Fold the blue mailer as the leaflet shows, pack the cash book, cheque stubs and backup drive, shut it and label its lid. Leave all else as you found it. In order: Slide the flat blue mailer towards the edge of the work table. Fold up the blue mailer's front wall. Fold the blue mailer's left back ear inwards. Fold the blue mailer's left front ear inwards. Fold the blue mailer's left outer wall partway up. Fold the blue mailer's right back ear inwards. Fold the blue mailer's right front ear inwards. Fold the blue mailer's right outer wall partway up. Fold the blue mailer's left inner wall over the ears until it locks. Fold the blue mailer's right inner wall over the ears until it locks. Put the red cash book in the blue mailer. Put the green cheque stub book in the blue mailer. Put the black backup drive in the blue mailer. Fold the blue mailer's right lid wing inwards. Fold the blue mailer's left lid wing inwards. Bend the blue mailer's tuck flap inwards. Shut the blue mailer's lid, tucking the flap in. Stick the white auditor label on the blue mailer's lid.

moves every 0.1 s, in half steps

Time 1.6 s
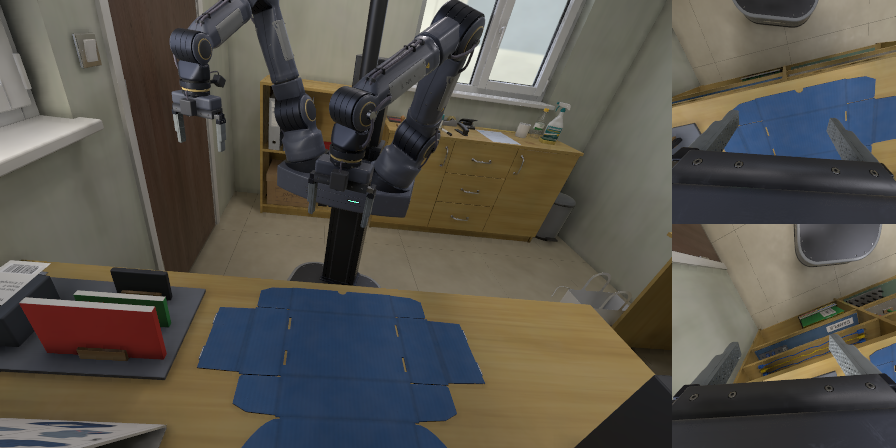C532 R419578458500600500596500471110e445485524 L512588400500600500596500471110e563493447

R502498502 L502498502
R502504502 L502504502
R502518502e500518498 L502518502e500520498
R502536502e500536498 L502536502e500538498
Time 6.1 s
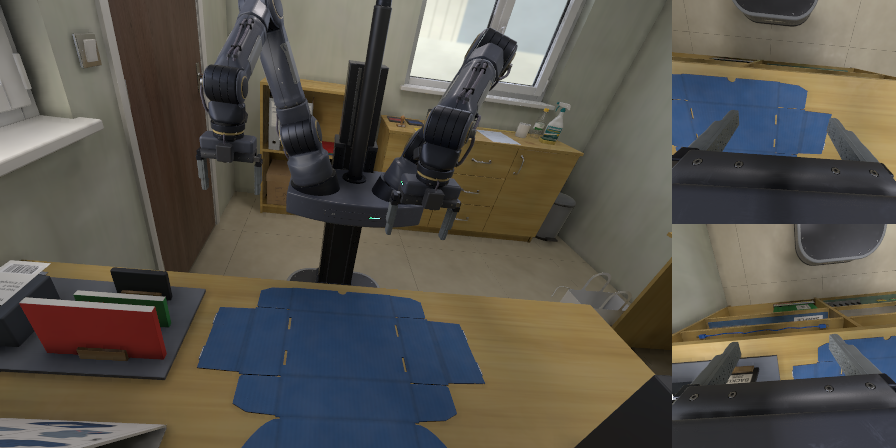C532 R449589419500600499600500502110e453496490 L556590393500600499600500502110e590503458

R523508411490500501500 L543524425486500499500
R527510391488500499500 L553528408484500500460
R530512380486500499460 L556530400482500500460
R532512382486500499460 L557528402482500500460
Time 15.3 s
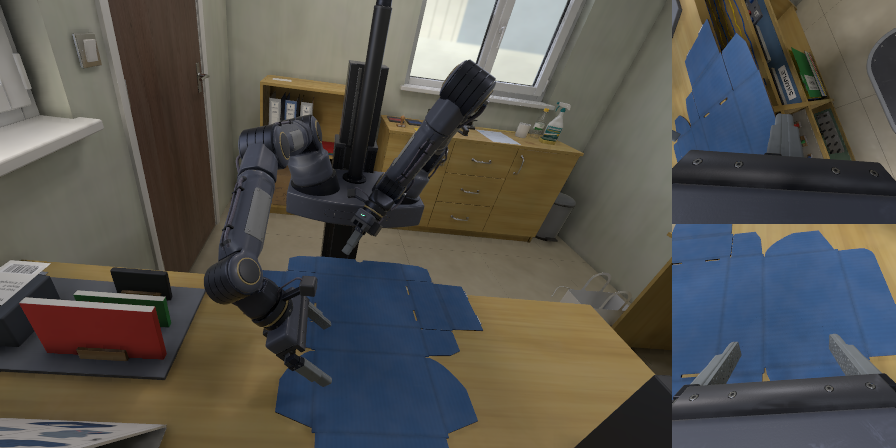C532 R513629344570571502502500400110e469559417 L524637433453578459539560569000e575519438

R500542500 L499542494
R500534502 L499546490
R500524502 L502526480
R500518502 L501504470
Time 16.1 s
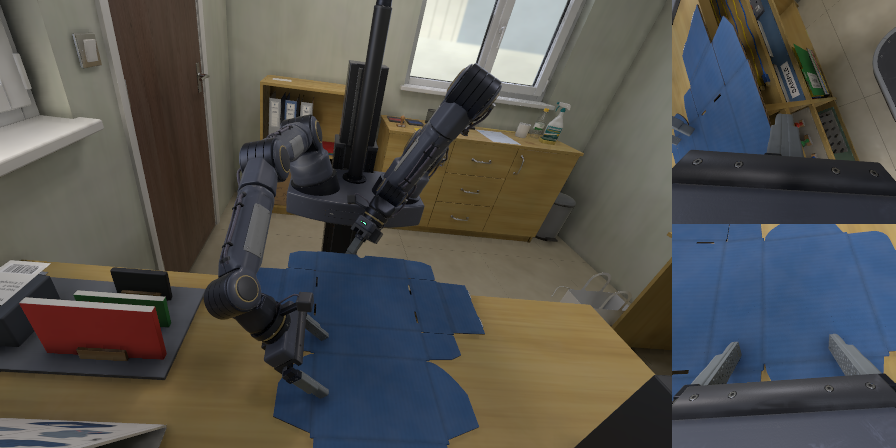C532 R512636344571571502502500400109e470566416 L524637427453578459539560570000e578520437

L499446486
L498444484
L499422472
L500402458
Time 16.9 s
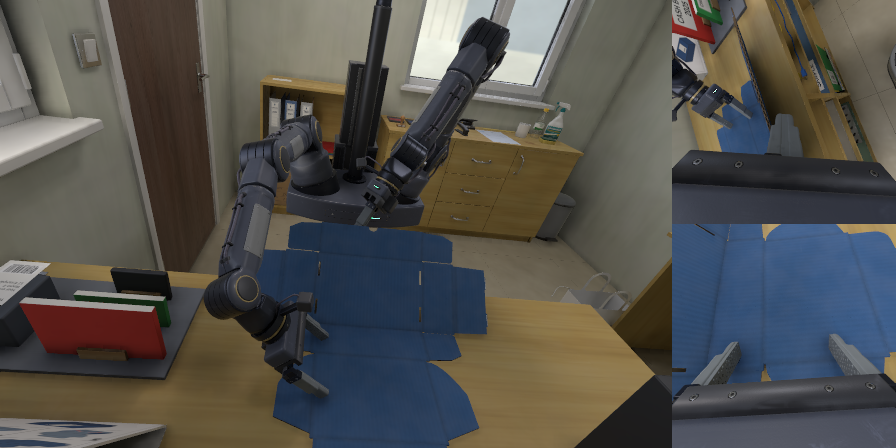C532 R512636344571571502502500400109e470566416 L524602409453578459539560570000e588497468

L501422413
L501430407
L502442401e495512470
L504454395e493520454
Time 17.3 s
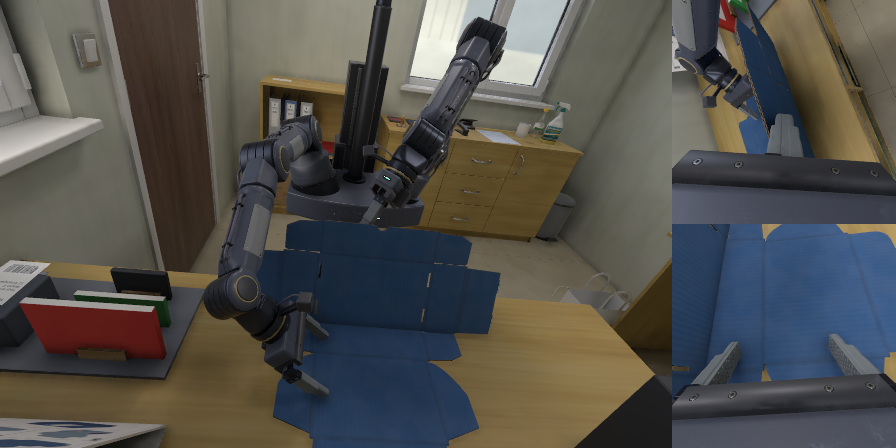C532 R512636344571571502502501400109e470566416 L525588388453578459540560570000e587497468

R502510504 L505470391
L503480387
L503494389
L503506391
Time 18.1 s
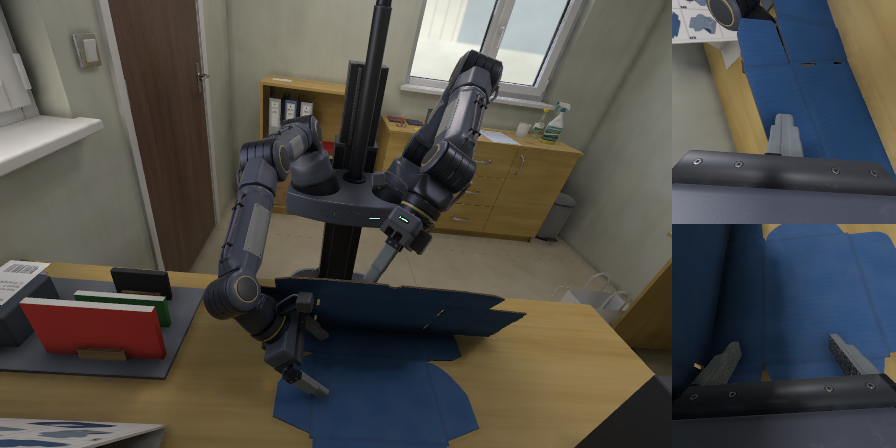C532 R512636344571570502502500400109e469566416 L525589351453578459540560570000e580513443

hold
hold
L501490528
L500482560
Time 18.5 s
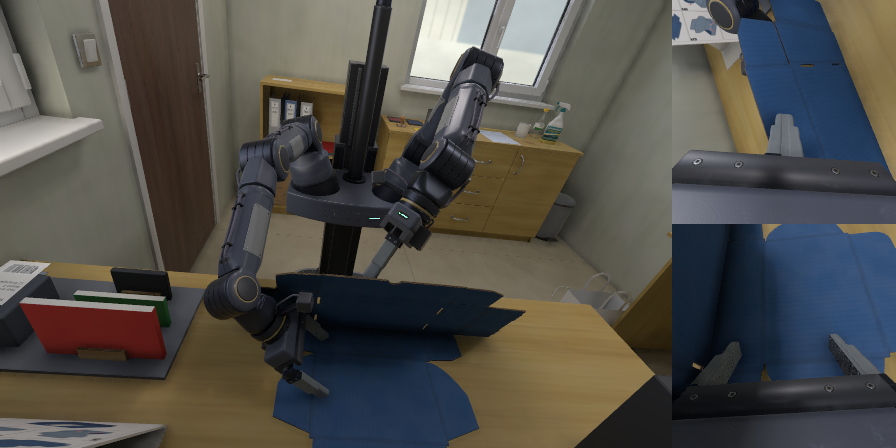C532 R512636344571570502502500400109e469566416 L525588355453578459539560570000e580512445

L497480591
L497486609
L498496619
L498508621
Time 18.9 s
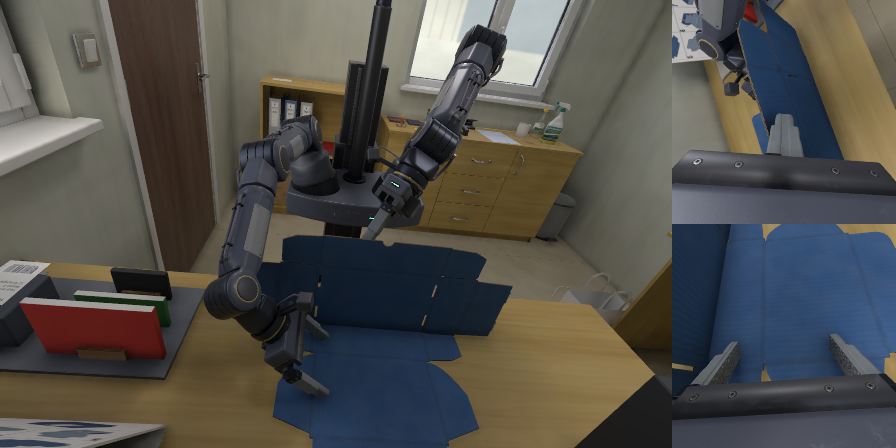C532 R512636344571571502502500400110e470566416 L525586378453578458539561569000e585501460

L496522621
R502504504 L496526619
R502484504 L498512617
R503456506 L498498619
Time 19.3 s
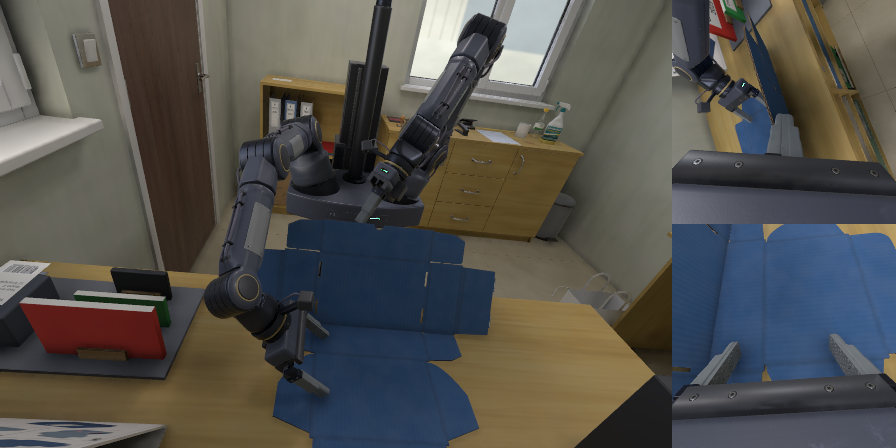C532 R513634344571571502502500400110e470565416 L524589403453578458539561569000e589495474

R503424506498498500500 L498494619
R505412514494490505500 L495502615
R514426535483462516500 L496522585
R522446558473436527500 L500542556
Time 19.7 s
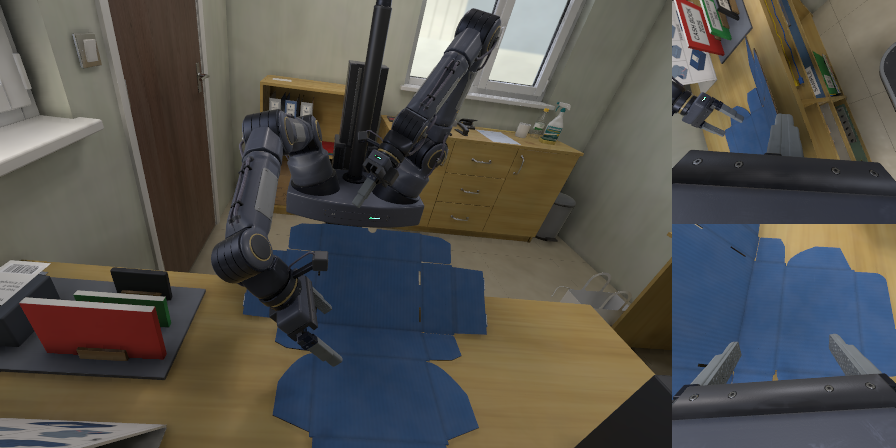C532 R515618349564577508522492403110e471552419 L524592424453578458539561569000e591491489

R527470570467422531500 L500552538
R528480576465416534500 L500552538
R528484576463412536500 L500554538
R525482572463414536500 L499554534
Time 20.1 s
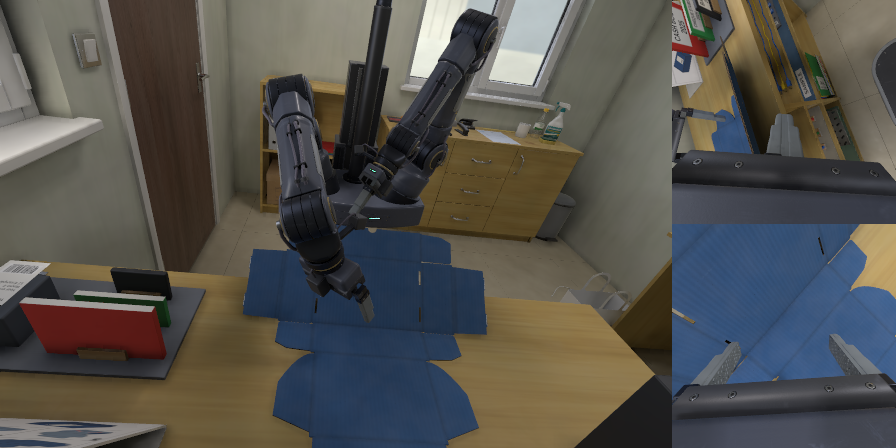C532 R520614365533593516577483439110e481534425 L524604432453578459539560569000e586492483

R525482570463414536500 L499558526
R523488568465418536500e540430554 L500560518
R521506572471428529500 L499562514
R517528573478444522500 L499562510
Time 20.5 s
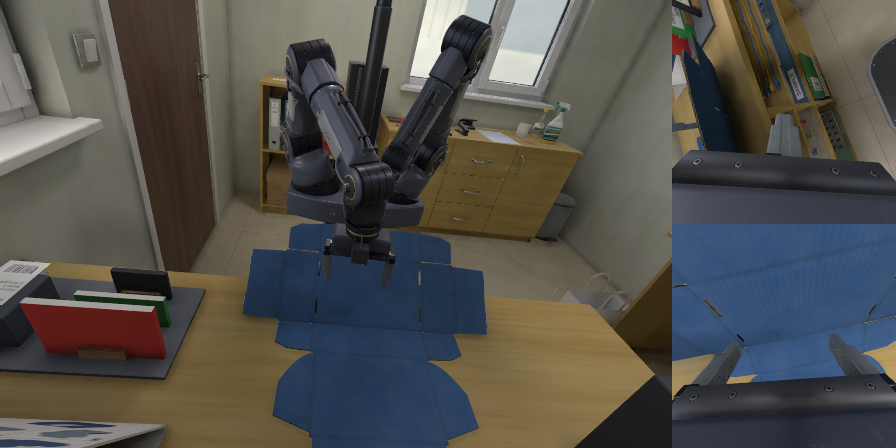C532 R525614380504600503600496494110e489518437 L524617435453578459539560569000e578497468

R506554564489472513500 L501552506
R503574552496490504500 L500540504
R499588532 L500522502
R499588514 L500506502
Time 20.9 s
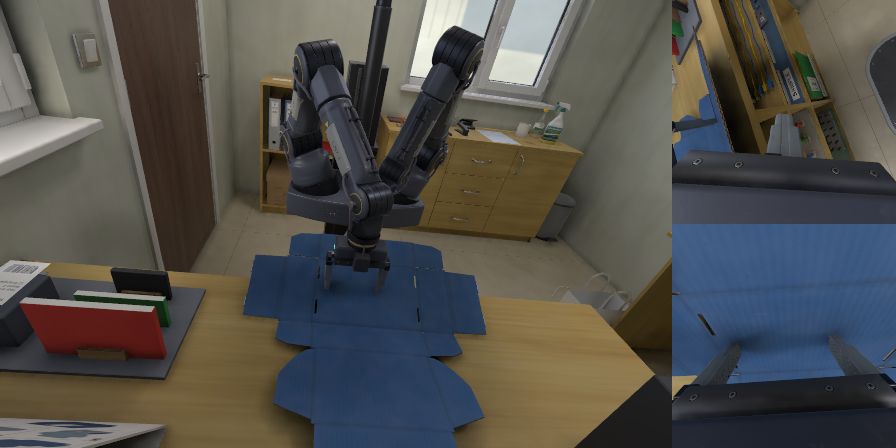C532 R526630389500600500600500503110e493518438 L524625435453578459539560569000e571503458

R499566506
R500540502
R500522502
R500516502
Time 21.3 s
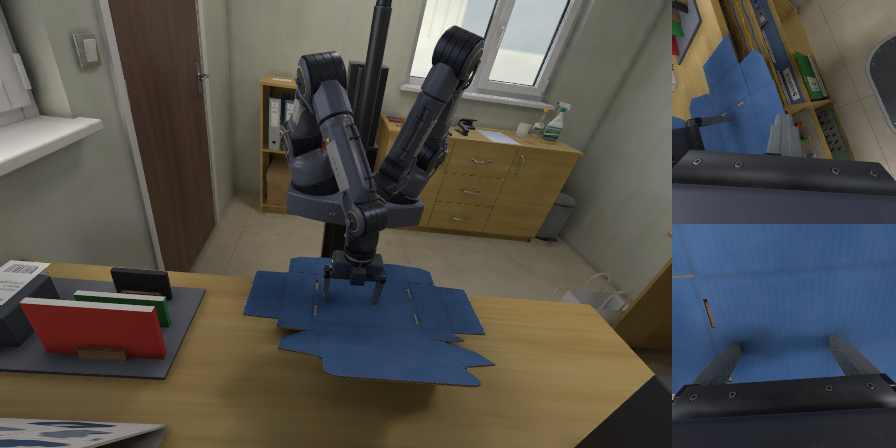C532 R526638389500600500600500503110e496523434 L524625436453578459539560569000e571503457

R500514502
hold
hold
hold
L516504500
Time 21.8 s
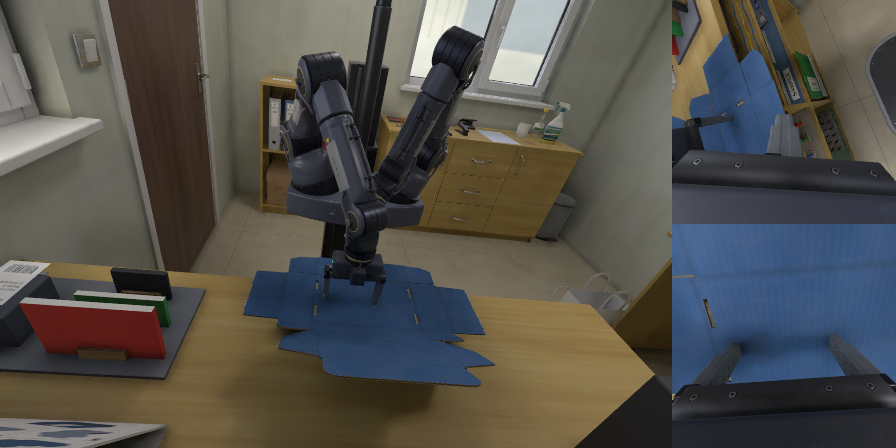C532 R526638389500600500600500503110e496523434 L524625436453578459539560569000e571503457

L534512499500502500500e520510480
L550518497
L560522496
L564524496500502500500
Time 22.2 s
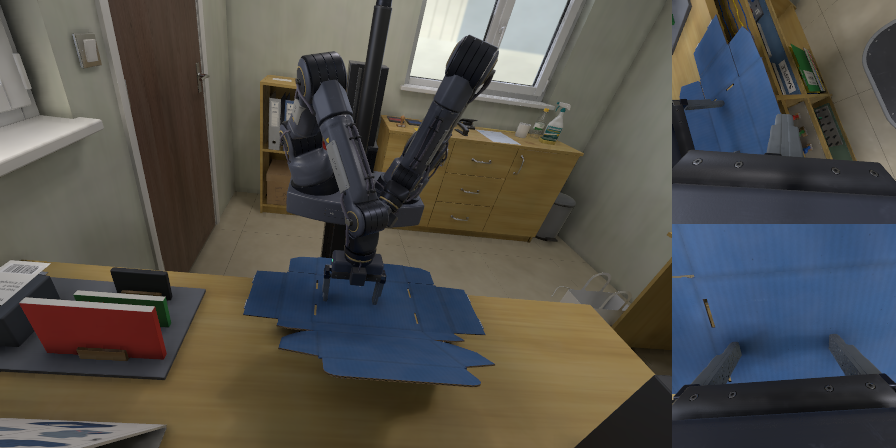C532 R526638389500600500600500503110e496523434 L535629435452578459540560569000e578507451

L560528494
L544542494
L527556491
L511558491
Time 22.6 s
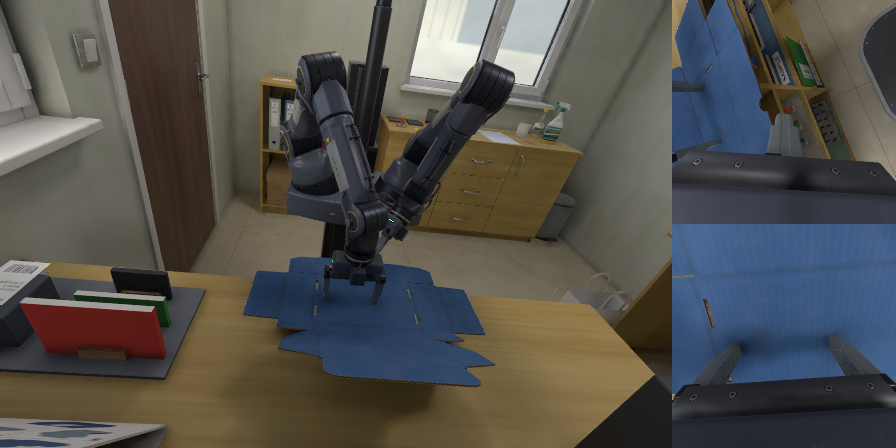C532 R526638389500600500600500503110e496523434 L543639433452578460540560569000e586517440

L505552487e483558451
L501528474
L500502462
L499472468
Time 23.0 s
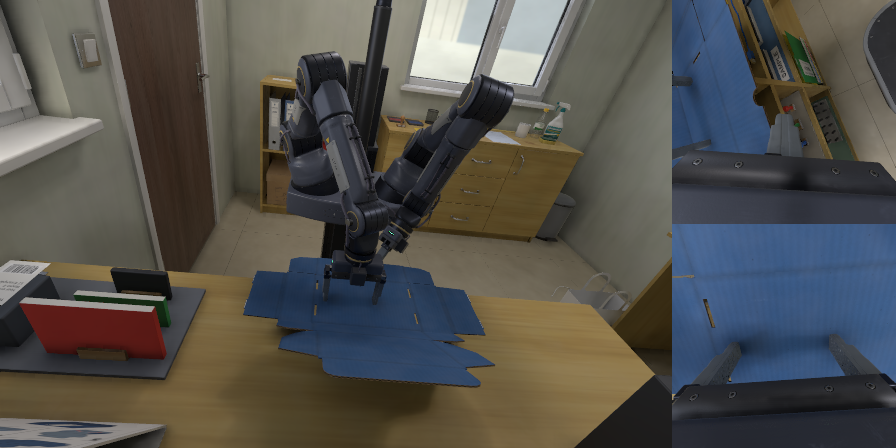C532 R526638389500600500600500503110e496523434 L544644427452578460541560569000e586524434

L500450476498500500500
L497438472494500503500
R499516506 L497436468491500507500
L496440462489502507500
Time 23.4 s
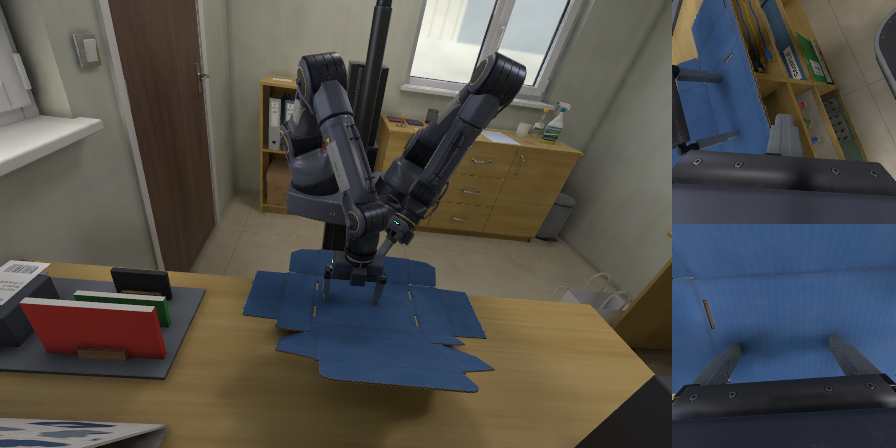C532 R526638388500600499600500502109e496523434 L544632422450575457539564567000e593513444

L498446456489502507500
L497456450489502507500e533486525
L500468444489500507500e527498511
L500482438491500507500e524510496
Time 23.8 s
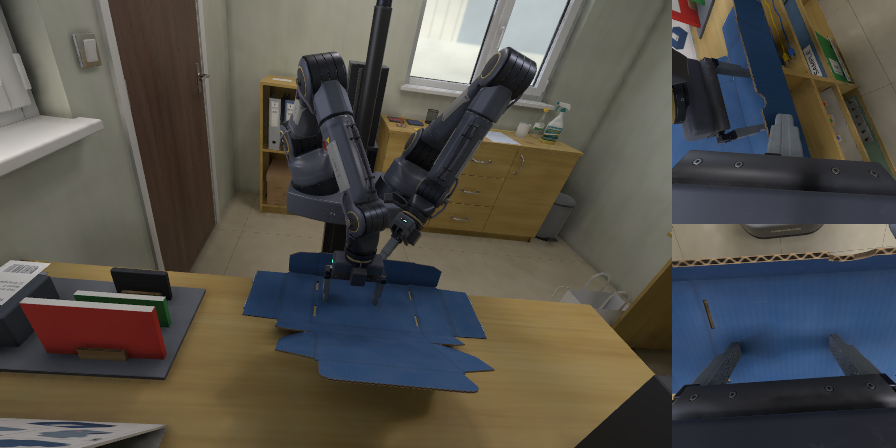C532 R526638388500600499600500502109e496523434 L544625412446570453537569562000e600510449

L500496438494500505500e519518484
L499504448
L501506466
L500498496
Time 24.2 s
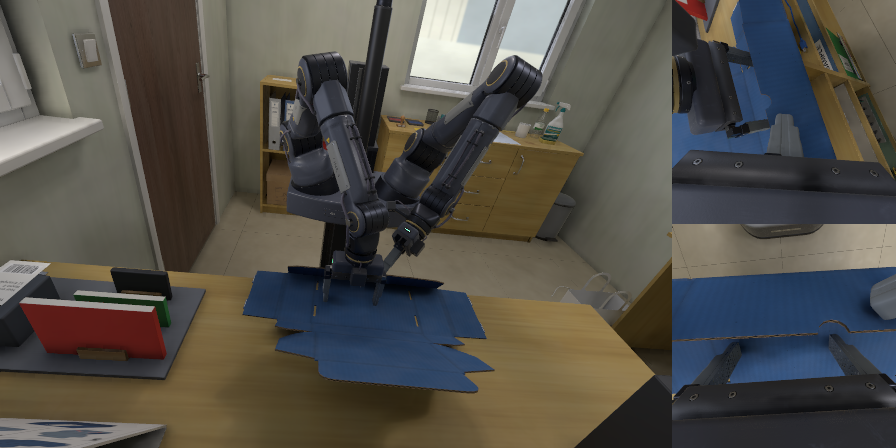C532 R526638388500600499600500502109e496523434 L544625402445568452536571561000e603514446

L500488524
L502476542
L507466546
L510452539
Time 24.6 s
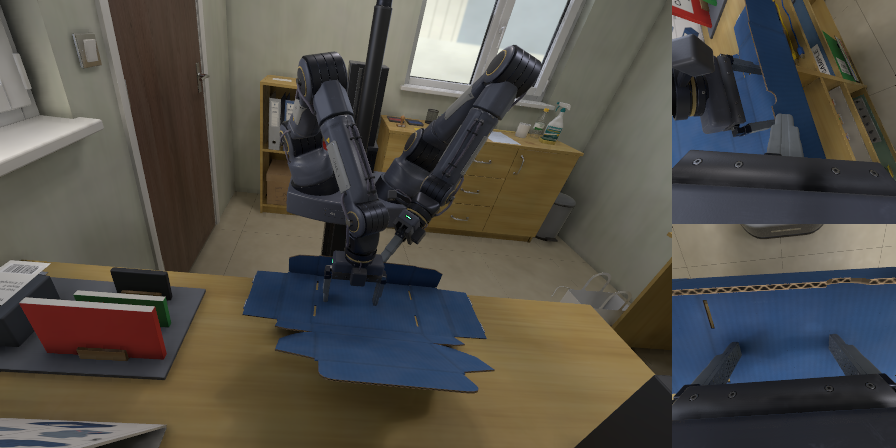C532 R526638388500600499600500502109e496523434 L545619410445568452536571560000e604509453

L513448529502500498500
L516466517505504493500
L515490507509510489500
L518500500511512485500
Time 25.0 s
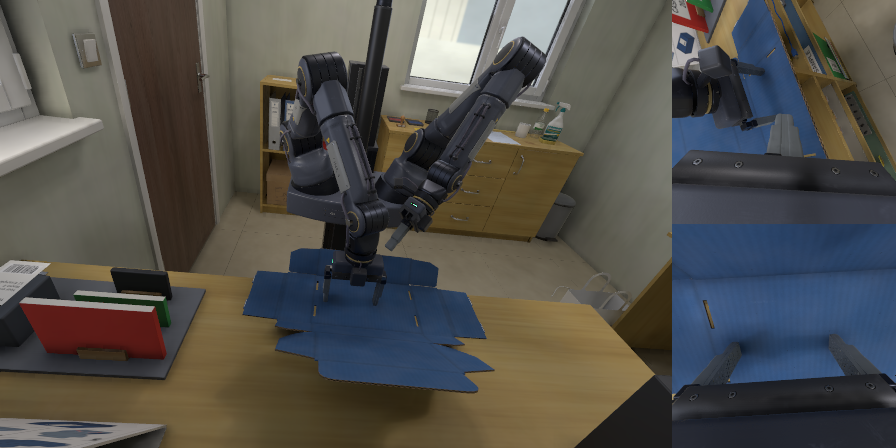C532 R526638388500600499600500502109e496523434 L548614412447574457543566561000e611504464

L518502500510510483500
L520500498510510483500
L522498496510510483500e576546498
L533498493514516475500e564546496
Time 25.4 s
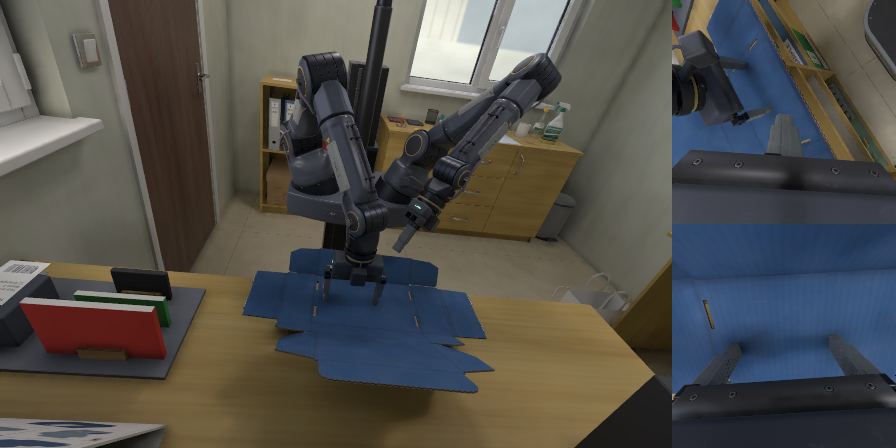C532 R526638388500600499600500502109e496523434 L554614411456583467556554562000e625511465

L548498495524526461500e541540484
L561498488530536455500
L572496475530542455500
L567498451521544470500
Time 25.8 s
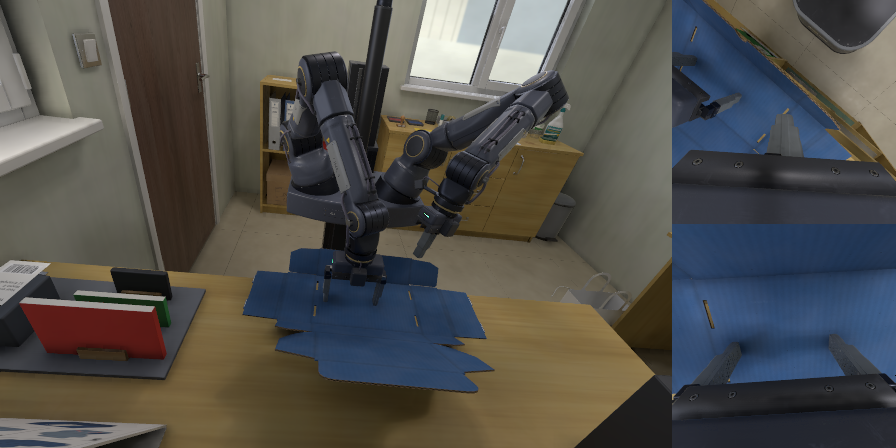C532 R526638388500600499600500502109e496523434 L568613406479598494584521551000e630519459

L554502420506542497500
L542506401496538519500e542584462
L536508394491536529500e542598460
L530512393489532531500e530604457
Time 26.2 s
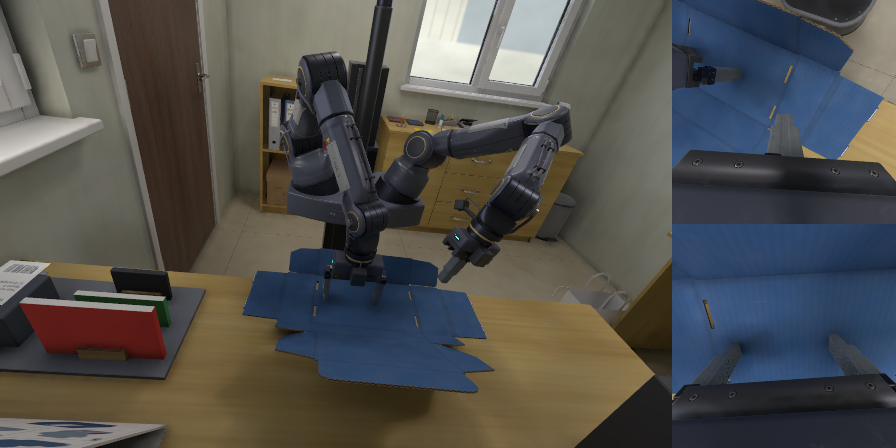C532 R526638388500600499600500502109e496523434 L577614385464593500590535525000e637536450

L523518391487528533500e515610450
L517526392485524536500e496614442
L513530390485518534500e474610438
L508530401487514531500e456600438
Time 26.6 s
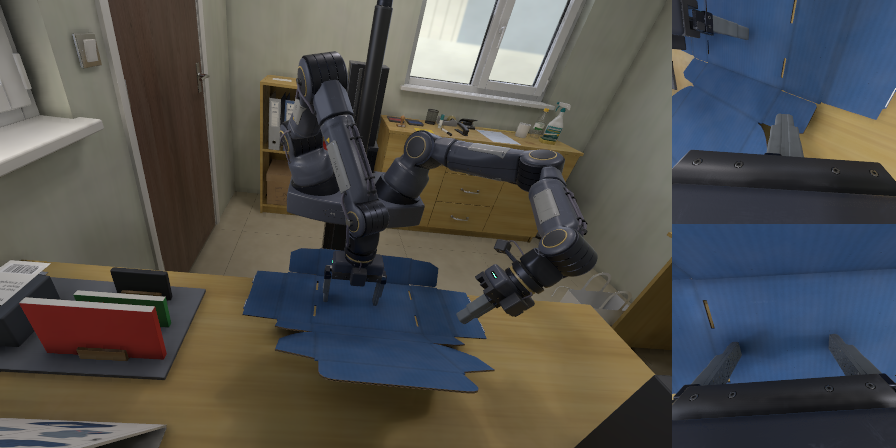C532 R526638388500600499600500502109e496523434 L581620361441581500581559507000e637560438

L506524419490512525500e442584443
L503514447492508517500e449554457
L500506476
hold
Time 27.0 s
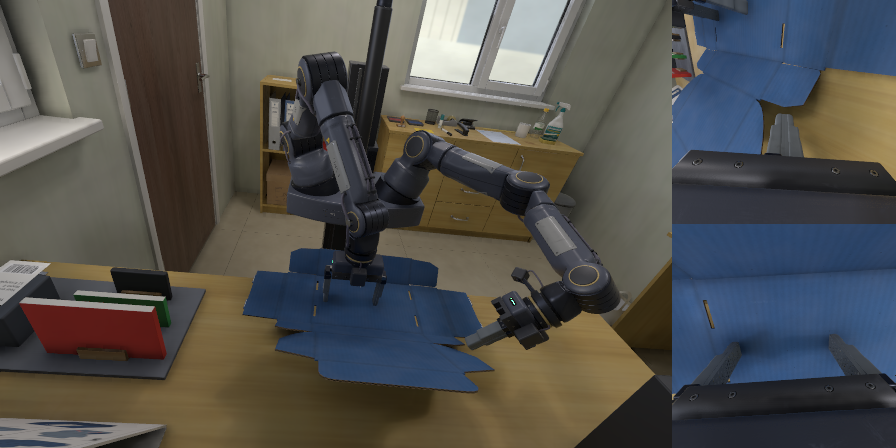C532 R526638388500600499600500502109e496523434 L582624352433574500574567500000e628572430

hold
hold
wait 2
L496498502
L494498503
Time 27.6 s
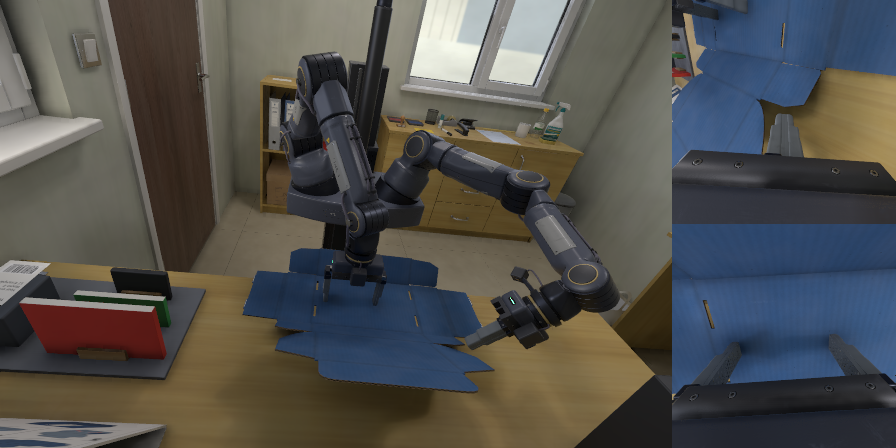C532 R526638388500600499600500502109e496523434 L582623352433574499574567500000e628572430

hold
L498498500
hold
L498500500
L493506493500502500500
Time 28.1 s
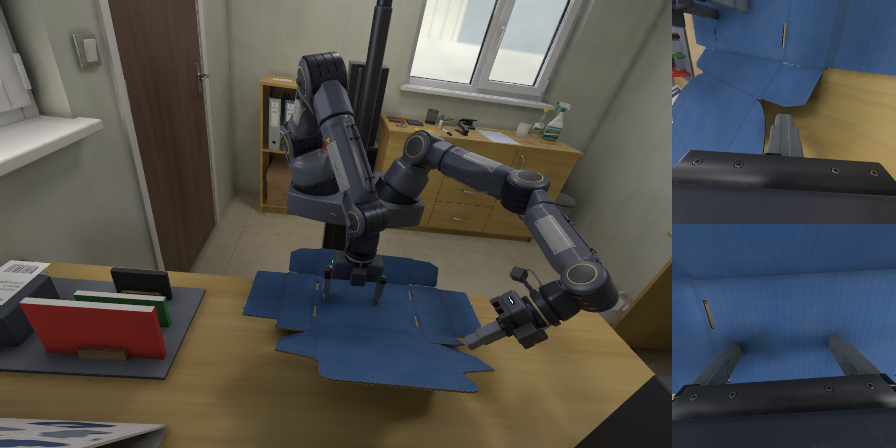C532 R526638388500600499600500502109e496523434 L582623352433574499574567500000e628572430

L488514485500504500500
L483532490
L482546498
L482548502
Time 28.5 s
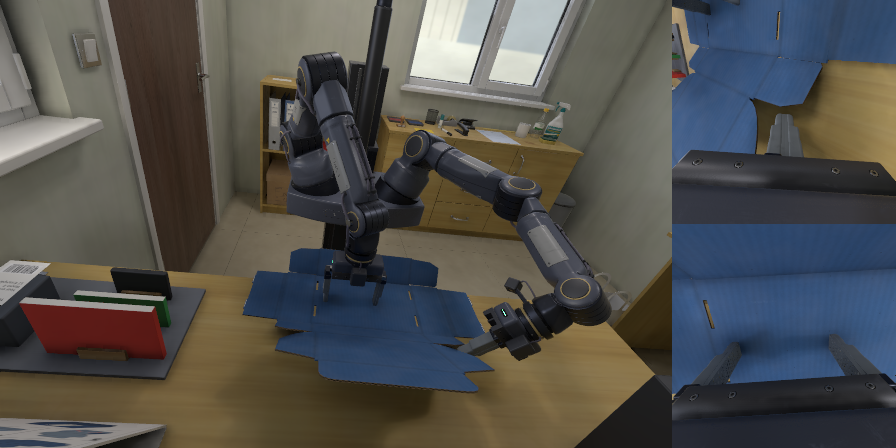C532 R526638388500600499600500502109e496523434 L579630350433574501574567499000e623576427

L486538503
L493522509
L502502516
L519484526
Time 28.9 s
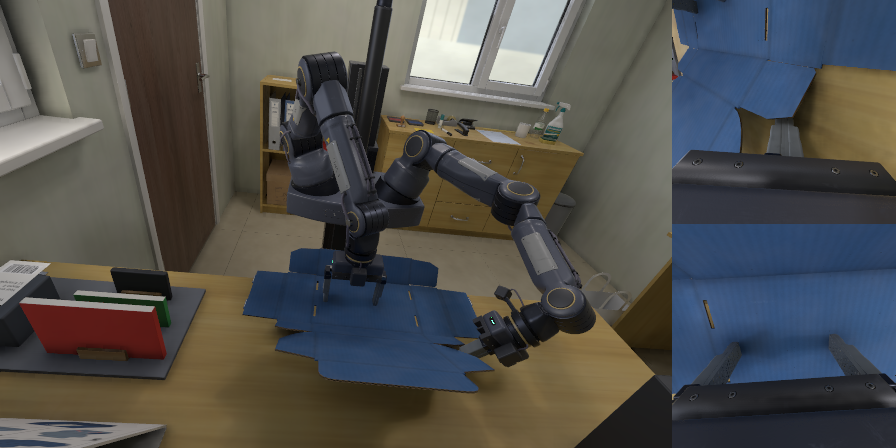C532 R526638388500600499600500502109e496523434 L577635351433574501574567499000e624578428

L531474533
L526478540
L511486545500502498500e546486534
L495486553501502494500
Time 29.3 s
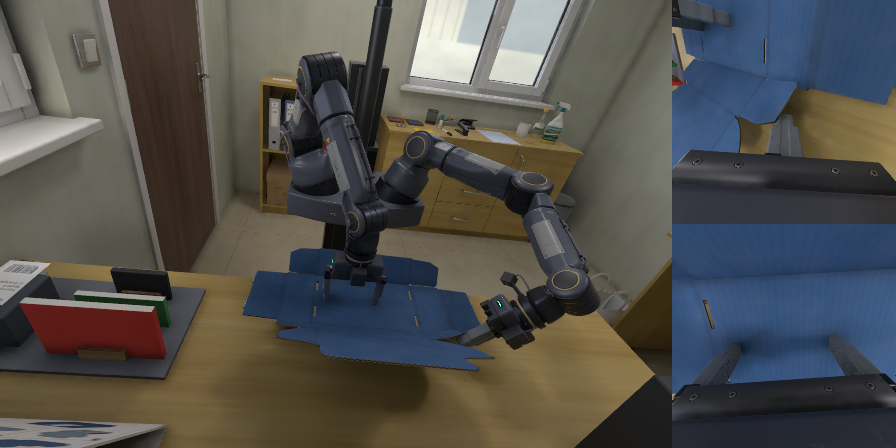C532 R526638388500600499600500502109e496523434 L582631359433575501575567499000e635574435

L481480552501500490500
L467476550501500486500
L458476540500500484500
L451476531500500484500
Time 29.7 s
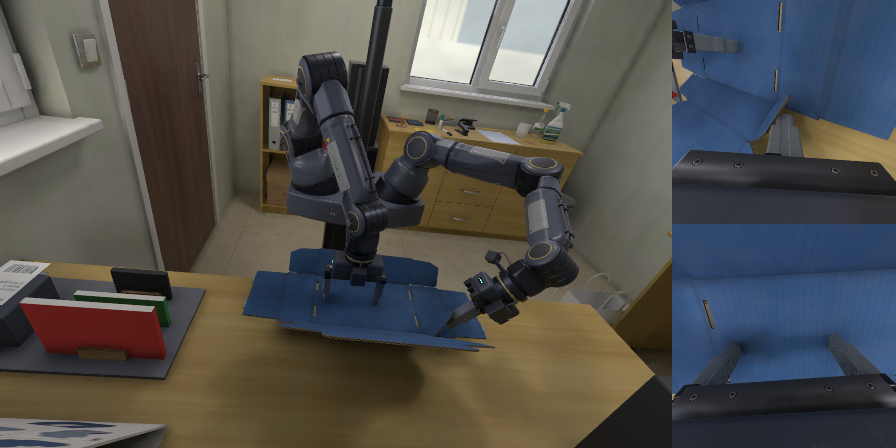C532 R526638388500600499600500502109e496523434 L577627369441581500581559499000e640564440

L446476523500502482500
L445482512500502482500e466464479
L440490504500500480500e455468472
L440504500500500480500e448478467
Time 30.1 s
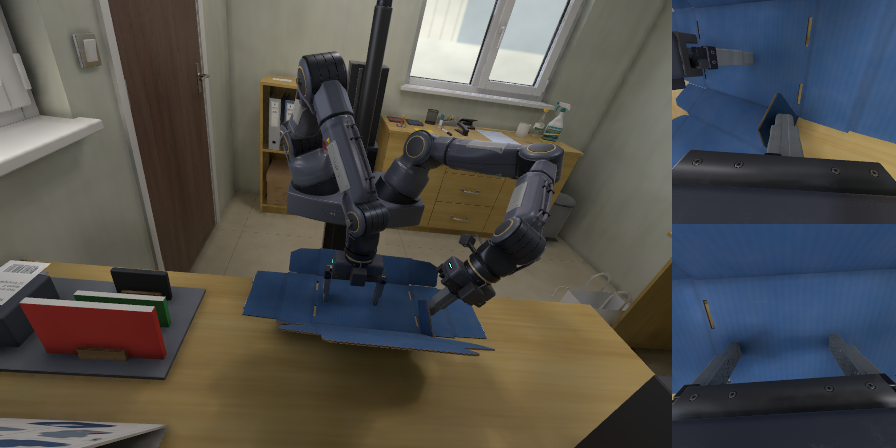C532 R526638388500600499600500502109e496523434 L565624372453588501588547499000e633554436

L441516498500500480500e444486465
L447530491500500482500e444502463
L456536484499500486500
L470532485
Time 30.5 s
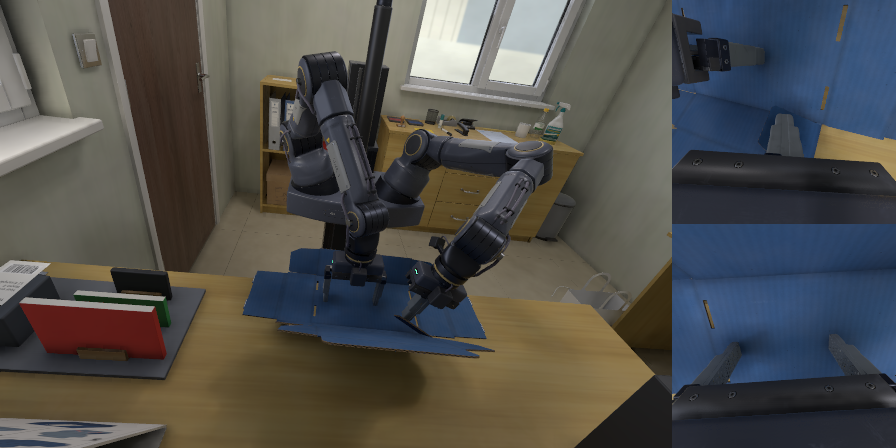C532 R526638388500600499600500502109e496523434 L554629370465594501594535499000e621554429

L485520489
L502498502
L516474515500500502500
L528452517501500506500
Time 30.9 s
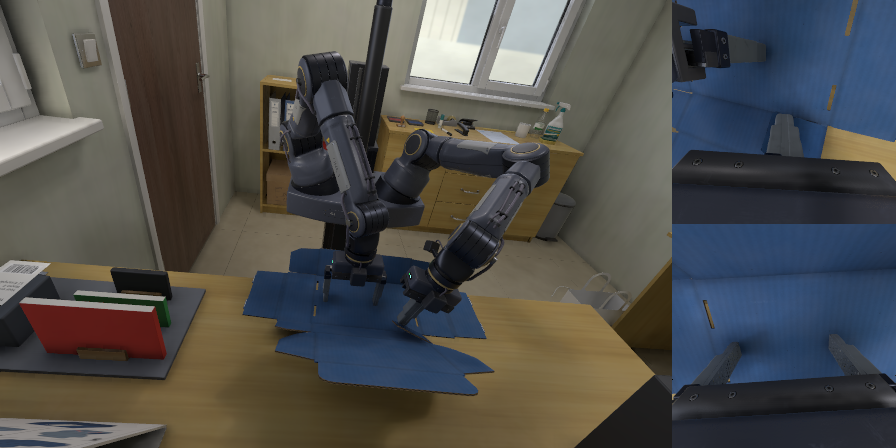C532 R526638388500600499600500502109e496523434 L554630370465594500594535499000e621554429

L532438515501500510500
L525428510501500508500
L519426504501500506500
L514426503500500504500e512478519
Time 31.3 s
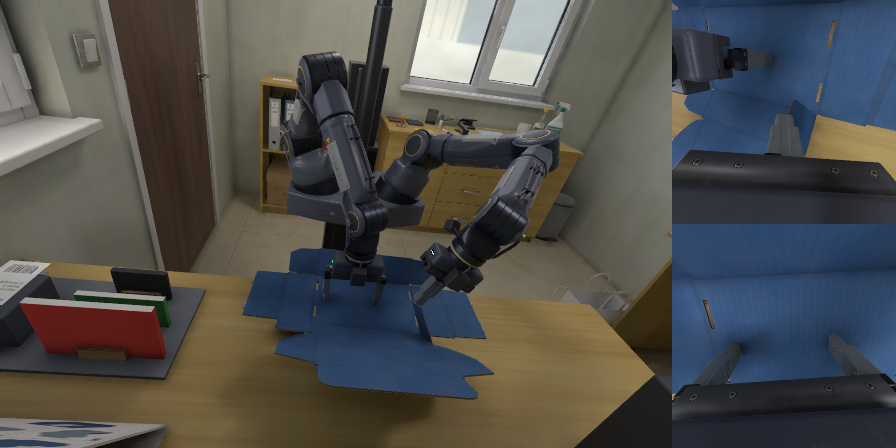C532 R526638388500600499600500502109e496523434 L559615372460591501591540499000e627547435

L517434508501500506500
L532468541499500512500
L552506575500500518500
L561526592500500522500
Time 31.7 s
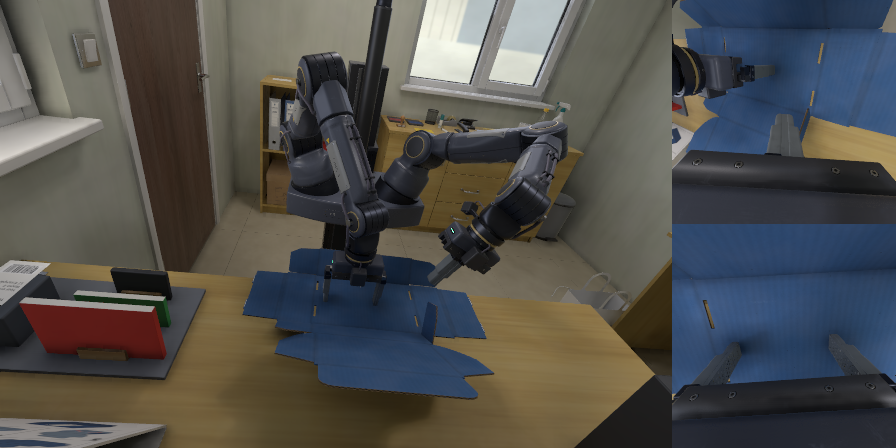C532 R526638388500600499600500502109e496523434 L567608380452588500588548499000e637544445

L560528595500502524500e589526590
L560530595500500524500e582534594
L560530597500500522500e572536599
L548534598502500518500
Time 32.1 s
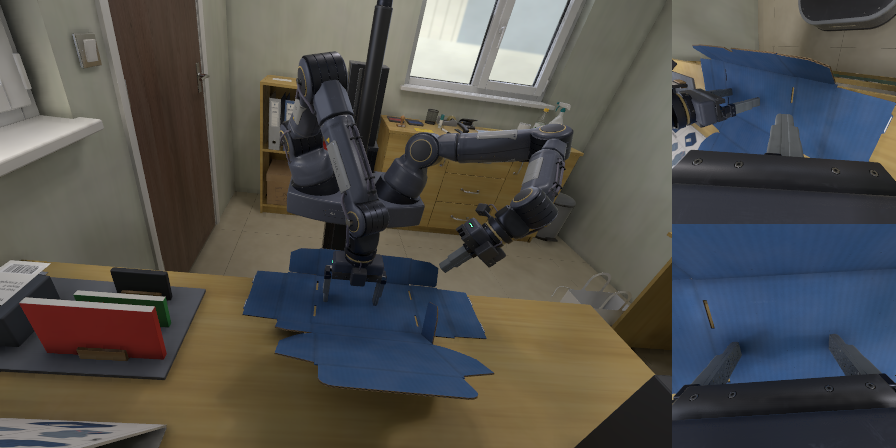C532 R526638388500600499600500502109e496523434 L580614400438578500578562499000e655549466

L534540597501500514500
L516540583
L505536566
L498520536
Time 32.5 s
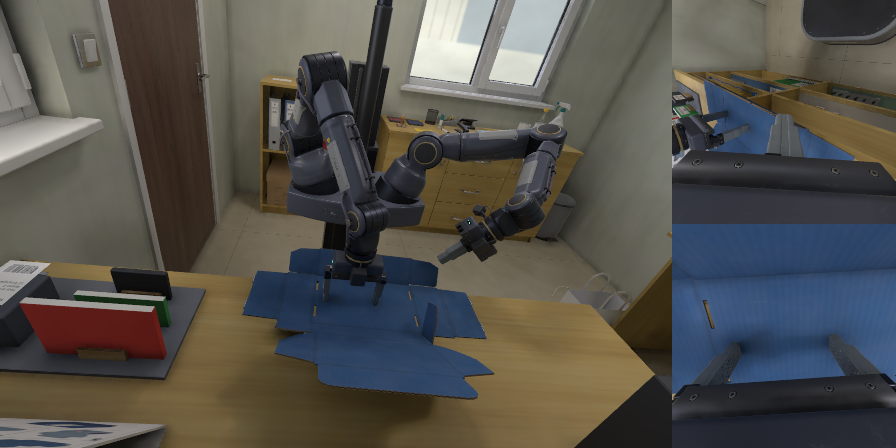C532 R526638388500600499600500502109e496523434 L585623418433574500574567499000e662552481

L497506512
Le502510500
hold
hold
